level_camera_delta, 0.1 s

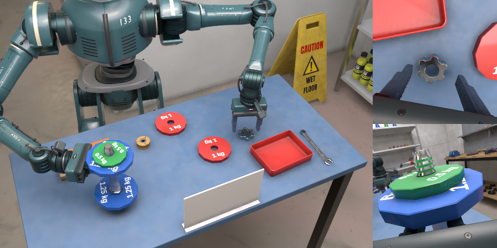R -204 888 761, 100 0 -10, -10 -2 -100, 27. L 210 1010 1038, 0 100 0, -100 0 -8, 74. Base. Camera 1056, 0 69 72, 100 0 0

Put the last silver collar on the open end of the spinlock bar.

R500500500500500500481 L502506503500498500500 B500500500
